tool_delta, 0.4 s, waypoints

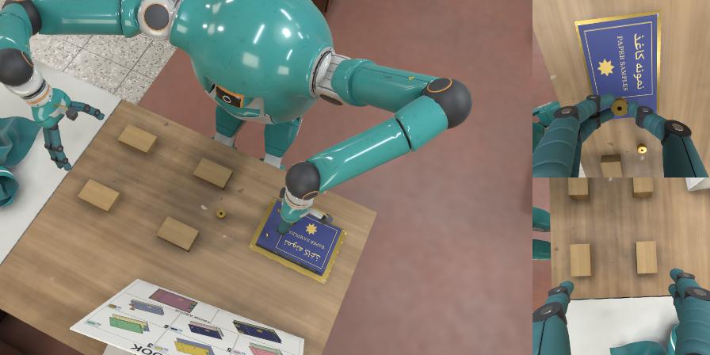R -391 973 534, 29 94 -15, -42 -1 -91, 126, tips 0 -75 145, 12 74 147, -12 74 147. L 111 1037 363, 0 100 1, -57 1 -82, 16, tips 0 16 144, 12 -16 146, -12 -17 146. Base. Camera 1127, 4 91 41, 100 -5 0

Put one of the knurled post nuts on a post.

R500500500t500500500i500500500m500500500 L486493505500500420485t500490496i500508497m500508497 B500500500
